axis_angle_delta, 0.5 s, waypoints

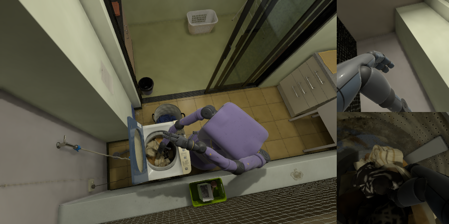R 484 -368 631, -40 -11 -91, 91 10 -41, 3, tips 18 44 102, 26 63 106, 7 63 106. L 481 -297 1547, 39 -86 -32, -36 18 -91, 83, tips 17 11 104, 26 -92 106, 7 -92 106. Camera 629 -160 2440, -26 -25 -93, -72 70 1

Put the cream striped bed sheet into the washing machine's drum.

right position: 0.0 0.0 0.0; rotation: 0.65 -0.39 -0.66 0.1; gripper: 8.3; thumb: -0.1 -5.9 0.1; index: 0.0 3.1 0.1; middle: 0.0 3.0 0.1
left position: 0.0 0.0 0.0; rotation: 0.47 0.88 0.07 0.3; thumb: 0.0 0.1 0.0; index: 0.0 0.0 0.0; middle: 0.0 0.0 0.0
